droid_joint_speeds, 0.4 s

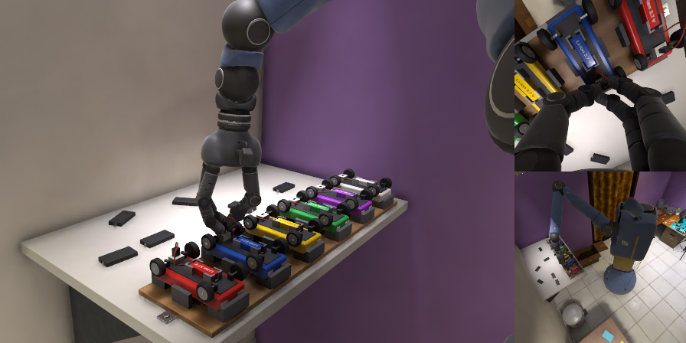R joints 17 126 -45 128 -45 16 99, 384 -659 883, 6 9 -99, 96 28 9, 0, tips 0 -6 173, 15 16 178, -15 0 174. Torso joints 588. Base. Camera 356 109 1231, -4 -95 -31, -100 3 3

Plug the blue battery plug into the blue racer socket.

[0.00, 0.00, 0.00, 0.01, 0.00, 0.00, 0.01, 1.00, 0.000, 0.000, 0.000, 0.000, 0.000, 0.000, 0.000, 0.000, 0.000, 0.000, 0.000, 0.000, 0.000]
